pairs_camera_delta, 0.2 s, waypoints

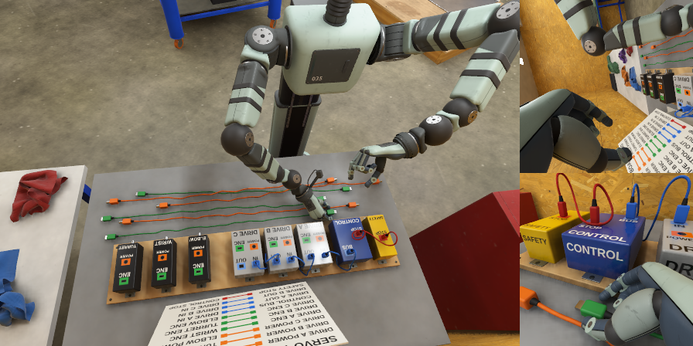R 257 146 1016, 71 25 66, 13 87 -48, 15, tips 14 20 104, 13 59 105, 6 36 62, -8 34 55. L 250 16 683, -41 89 20, 91 41 3, 20, tips 12 -17 105, 12 -62 105, 5 -36 62, -8 -34 55. Base. Camera 1778, 4 -49 -87

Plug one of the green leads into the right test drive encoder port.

R: position x=+1 y=+0 z=+1 rotation rx=-0.1 ry=-0.1 rz=+0.2 grip=-5 thumb thumb_x=-1 thumb_y=+4 thumb_z=+0 index index_x=+0 index_y=-4 index_z=+0 middle middle_x=+0 middle_y=+0 middle_z=+0 ring ring_x=+0 ring_y=+0 ring_z=+0 | L: position x=+0 y=+0 z=+0 grip=-1 thumb thumb_x=+0 thumb_y=+0 thumb_z=+0 index index_x=+0 index_y=+0 index_z=+0 middle middle_x=+0 middle_y=+0 middle_z=+0 ring ring_x=+0 ring_y=+0 ring_z=+0 | base forward=+0 left=+0 turn_left=+0.0
